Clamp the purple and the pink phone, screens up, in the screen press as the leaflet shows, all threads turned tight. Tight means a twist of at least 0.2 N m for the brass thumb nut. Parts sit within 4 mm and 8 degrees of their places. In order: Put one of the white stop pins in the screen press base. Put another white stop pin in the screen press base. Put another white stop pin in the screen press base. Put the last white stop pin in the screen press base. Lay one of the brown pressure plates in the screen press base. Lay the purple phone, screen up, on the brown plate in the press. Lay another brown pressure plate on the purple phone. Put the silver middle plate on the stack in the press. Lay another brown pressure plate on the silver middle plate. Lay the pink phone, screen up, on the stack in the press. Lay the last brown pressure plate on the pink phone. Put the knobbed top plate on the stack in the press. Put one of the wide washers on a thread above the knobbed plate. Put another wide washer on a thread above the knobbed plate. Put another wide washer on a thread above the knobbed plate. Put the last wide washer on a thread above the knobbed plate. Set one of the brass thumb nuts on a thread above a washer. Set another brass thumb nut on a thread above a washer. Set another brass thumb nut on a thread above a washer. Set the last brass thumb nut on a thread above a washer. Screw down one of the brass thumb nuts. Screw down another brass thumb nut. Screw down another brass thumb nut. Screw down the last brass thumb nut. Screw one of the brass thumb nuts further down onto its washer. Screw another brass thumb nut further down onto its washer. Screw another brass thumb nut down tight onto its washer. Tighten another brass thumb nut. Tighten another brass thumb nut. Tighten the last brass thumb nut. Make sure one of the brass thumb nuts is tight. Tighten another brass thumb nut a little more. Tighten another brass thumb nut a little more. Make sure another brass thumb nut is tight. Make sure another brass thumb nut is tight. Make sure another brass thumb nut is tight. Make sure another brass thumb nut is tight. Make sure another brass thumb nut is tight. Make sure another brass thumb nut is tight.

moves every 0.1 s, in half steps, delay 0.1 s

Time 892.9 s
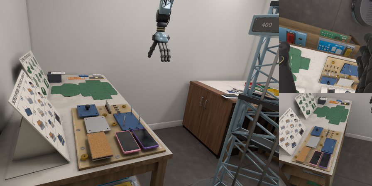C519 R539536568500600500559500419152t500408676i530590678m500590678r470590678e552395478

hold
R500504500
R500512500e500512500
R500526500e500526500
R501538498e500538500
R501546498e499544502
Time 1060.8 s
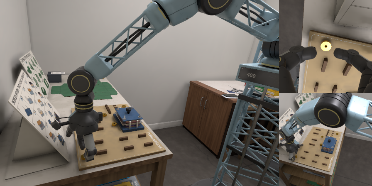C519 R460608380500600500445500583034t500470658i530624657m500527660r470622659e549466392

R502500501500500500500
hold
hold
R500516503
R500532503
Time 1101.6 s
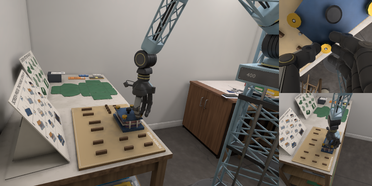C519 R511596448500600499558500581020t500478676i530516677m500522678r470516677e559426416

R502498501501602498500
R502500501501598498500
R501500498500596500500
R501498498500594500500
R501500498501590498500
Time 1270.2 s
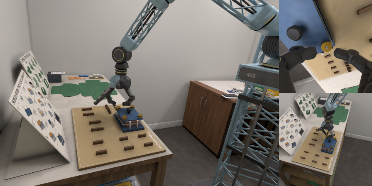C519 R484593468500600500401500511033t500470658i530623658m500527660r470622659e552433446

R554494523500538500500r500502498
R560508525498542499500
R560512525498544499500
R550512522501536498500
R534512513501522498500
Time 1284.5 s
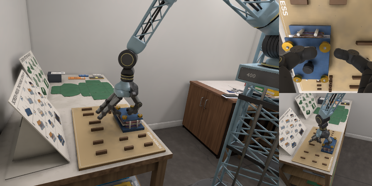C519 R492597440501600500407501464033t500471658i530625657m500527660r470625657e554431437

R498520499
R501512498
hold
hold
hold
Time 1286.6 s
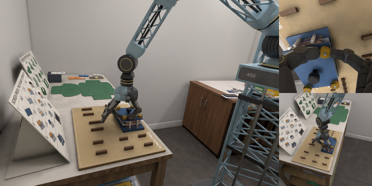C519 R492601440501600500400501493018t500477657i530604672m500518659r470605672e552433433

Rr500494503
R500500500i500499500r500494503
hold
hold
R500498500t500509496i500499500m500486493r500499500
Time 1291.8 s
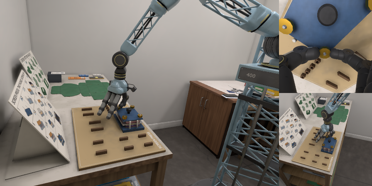C519 R481601466500600500446500416017t500477657i530613667m500518659r470614666e551440463

R500498500500536500500i500494504r500496503
R500498500500540500500i500494504r500495503
R501498498500538500500
R501498498500524500500i500497502r500498501
R500500500r500497502
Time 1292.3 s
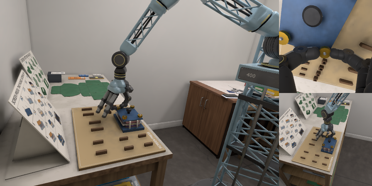C519 R481601466500600500423500436018t500477657i530605672m500518659r470606671e551439459

hold
hold
R500498500t500511495m500482491r500499500
Rt500504498m500493497r500501499
R500496500t500499500m500499500r500502499
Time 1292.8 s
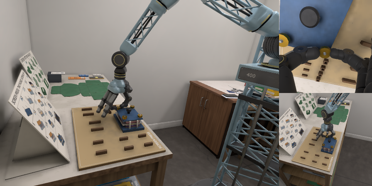C519 R481601466500600500422500437018t500477657i530604673m500518660r470603673e551439459

Rm500500499
Rm500500499
Rt500499499m500500499
Rt500497499m500502499
Rt500493500i500507495m500507499r500506496
Rt500493501i500511493m500509500r500508494
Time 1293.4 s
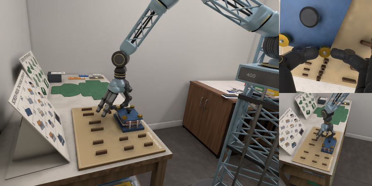C519 R481600466500600500422500438024t500473657i530604673m500521660r470605672e551439459

Rt500497500i500515489m500506500r500515489
R503484500t500501500i500512491m500502500
R504464501500504500500i500510492m500499500r500510492
R518452507500520500500i500506494r500506495
R537454516500538500500i500504496r500504496
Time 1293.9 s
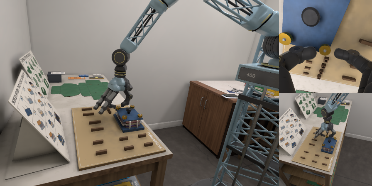C519 R481595467500600500420500440034t500470657i530622660m500527660r470621661e553434458

R553470521500554500500r500503497e522456477
R563488525501566498500i500505496e518466476
R563500525501566498500i500505496e513476482
R557506525498560499500e509484489
R540518518500540500500i500501499e500500494
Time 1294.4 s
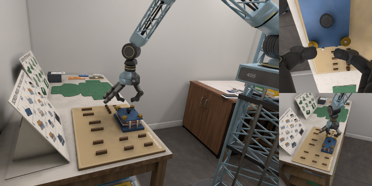C519 R496590473500600500401500490033t500471658i530624657m500527660r470624657e558425453

R522532508501520498500i500501499
R507526501
R500512500500502500500
hold
R500498500500500500500
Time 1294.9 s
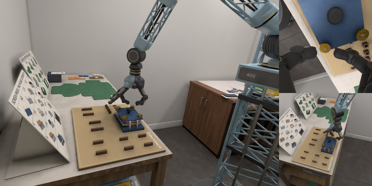C519 R500596475500600500400500505033t500471658i530623658m500527660r470624657e557427454

hold
R500500500
R500510500
R500522500
R500526500
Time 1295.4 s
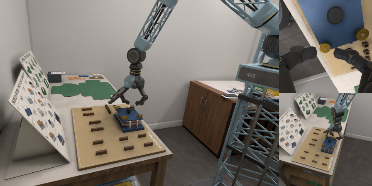C519 R500596475500600500400500505033t500471658i530623658m500527660r470624657e556428454

R500522500
R501512498
R501504498
hold
hold
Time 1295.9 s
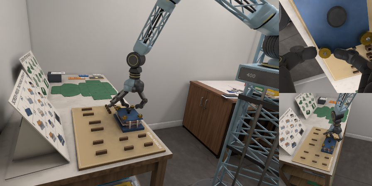C519 R500601475500600500400500505033t500471658i530623658m500527660r470624657e554431454

hold
R500500500t500503500m500498500
Rt500506500m500494500
Rt500509500m500491500
Rt500511500m500489500
Rt500499500i500501499m500500499
Rt500502497i500499501m500493495r500496503
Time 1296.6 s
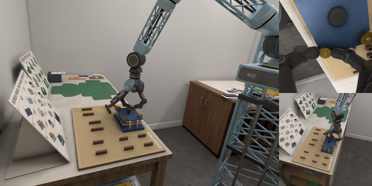C519 R500601475500600500400500505021t500476659i530623658m500521661r470624657e555431454

Rt500508493i500496504m500484489r500493506
Rt500513492i500492506m500478487r500493506
R500498500500502500500i500491507m500480489r500492506
R500498500500508500500t500514493i500492506m500479489r500492506
R502498501500516500500i500492505r500492506
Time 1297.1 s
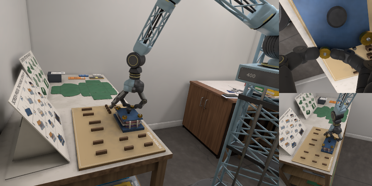C519 R500601475500600500400500506019t500476657i530615665m500519658r470616664e554431454

R502498501500522500500i500492505r500492505
R500498500500528500500i500492505r500492505
R500498500500530500500t500514493i500492505m500478489r500492505
R500498500500526500500i500492504r500492505
R502498501500514500500r500492504
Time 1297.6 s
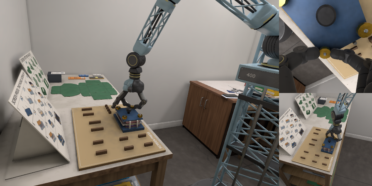C519 R500601474500600500404500528018t500477657i530603673m500519658r470604672e554432452

hold
Ri500496502
Ri500496502r500497501
R502500504500506500500
R502500504500520500500
R502500504500530500500
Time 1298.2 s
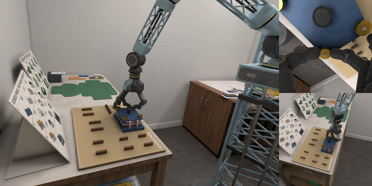C519 R500601474500600500406500535018t500477657i530595676m500519659r470595676e553432450

R502500501500534500500
R502500501500530500500
R500500500500518500500
hold
R502502501
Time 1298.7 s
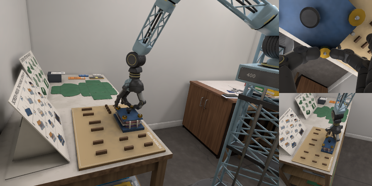C519 R500601475500600500417500556017t500478656i530595676m500518659r470595676e553432447

hold
R502502501500506500500
R502502501500518500500
R500502500500530500500
R501502498500534500500
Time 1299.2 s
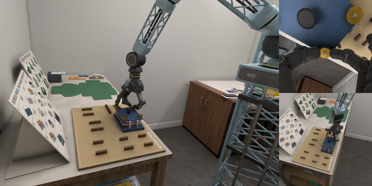C519 R500601475501600500424501565017t500478656i530595676m500518659r470595676e553433445

R501502498500530500500
hold
R500502500502506501500
hold
hold
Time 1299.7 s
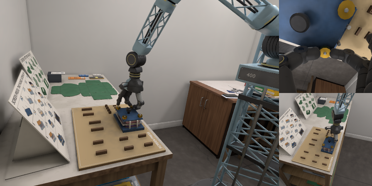C519 R500600475500600500433500574017t500478656i530595676m500518659r470595676e552433443

R501502498500514500500
R501502498500524500500
R500504500500526500500
R500504500500526500500
R500504500500518500500
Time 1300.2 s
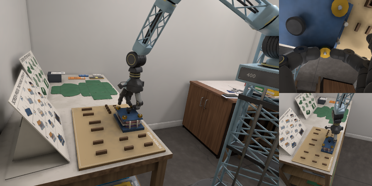C519 R500600475500600500446500584017t500478656i530595676m500519659r470595676e552433441

hold
hold
R501502498t500510496m500483491
R501500498t500503499m500494498
Rt500499500m500499500
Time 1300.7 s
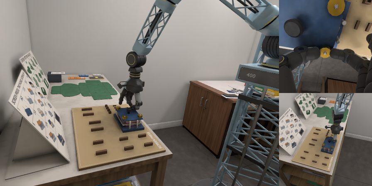C519 R500600475500600500448500586018t500478657i530595676m500519659r470595676e552433441

Rm500499500
Rt500499500m500500499
Rt500499500
R500500500t500497500m500502500
Rt500493501i500510495m500506500r500510495
Rt500492501i500517491m500507500r500517491
Rt500496501i500520488r500517490
R500486500t500499501i500516489m500502501r500516489
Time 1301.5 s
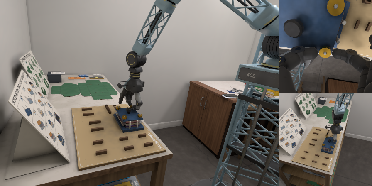C519 R500600475500600500449500586033t500470657i530607671m500526659r470607670e552433440

R498468499i500513490r500514489
R488456495500506500500t500501500i500510492r500511492
R475458489500514500500t500501500r500507495
R456472481500520500500r500503498
R446490477500526500500
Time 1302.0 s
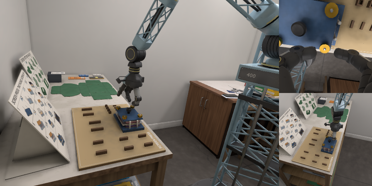C519 R498592474500600500454500589034t500470658i530623658m500527660r470624658e555429437

R437508475500530500500i500501499
R436518474500530500500
R449520480500524500500
R469516487500514500500
R488510495502506501500
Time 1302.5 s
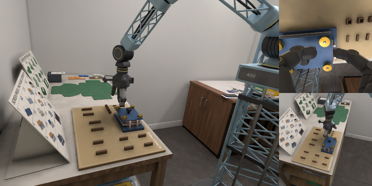C519 R482595467501600500478500598033t500470658i530625657m500527660r470624657e549441427

hold
R500500500499500502500
R500500500
hold
R501510498500502500500
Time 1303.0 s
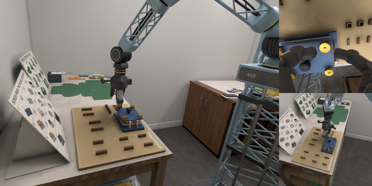C519 R481595467500600500480500598033t500470658i530625657m500527660r470624657e549441428

R501522498500504500500
R500528500
R500524500
R500512500
hold
